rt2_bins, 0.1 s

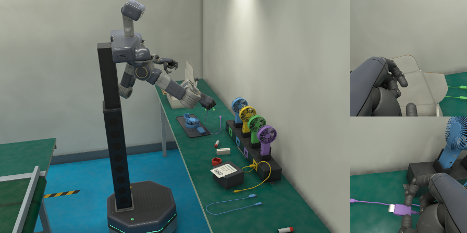R 515 -9 142, 24 34 -91, 81 -59 0, 5, tips 18 32 107, 25 59 108, 6 45 62, -10 43 56, -22 42 51. L 352 350 305, 44 -16 -88, -86 -34 -37, 17, tips 17 -25 106, 17 -70 108, 6 -44 74, -10 -40 66, -22 -39 59. Base. Camera -78 -1961 1051, 16 89 -43, 98 -20 -4

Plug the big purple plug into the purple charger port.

0 122 113 131 127 128 118 255 128 128 128 128 128 128 128 128 128 128 128 128 128 128 128 128 128 128 128 128 128 209 128 128 128 128 128 128 128 128 128 128 128 128 128 128 128 128 128 128
